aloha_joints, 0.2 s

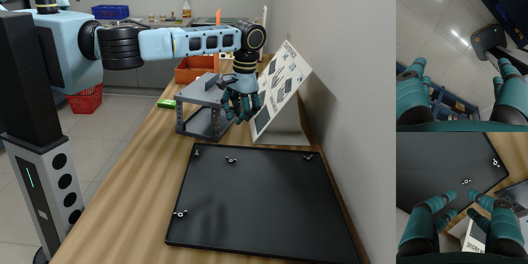R joints 77 138 -79 100 -79 92 74, 115 -640 1036, 0 3 -100, 37 93 3, 16, tips 19 -16 130, 19 16 131, -19 16 131, -19 -16 131. L joints 153 74 -116 127 -55 107 -64, 310 270 1174, 0 0 -100, -48 -88 0, 112, tips 19 66 131, 19 -66 131, -19 -66 131, -19 66 131. Torso joints 715. Base. Camera -597 -903 1404, 76 42 -49, 49 -87 0
[2.666, 1.284, -2.024, 2.223, -0.967, 1.871, -1.112, 1.00, 0.019, 0.066, 0.131, 0.019, -0.066, 0.131, -0.019, -0.066, 0.131, -0.019, 0.066, 0.131, 1.341, 2.407, -1.382, 1.738, -1.373, 1.600, 1.295, 0.14, 0.019, -0.016, 0.130, 0.019, 0.016, 0.131, -0.019, 0.016, 0.131, -0.019, -0.016, 0.131, 0.715, 0.000, 0.000, 0.000]

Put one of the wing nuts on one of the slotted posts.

[2.666, 1.282, -2.023, 2.221, -0.966, 1.873, -1.112, 1.00, 0.019, 0.066, 0.131, 0.019, -0.066, 0.131, -0.019, -0.066, 0.131, -0.019, 0.066, 0.131, 1.329, 2.157, -1.437, 1.413, -1.425, 1.537, 1.314, 0.14, 0.019, -0.016, 0.131, 0.019, 0.017, 0.131, -0.019, 0.016, 0.131, -0.019, -0.016, 0.131, 0.714, 0.000, 0.000, 0.000]
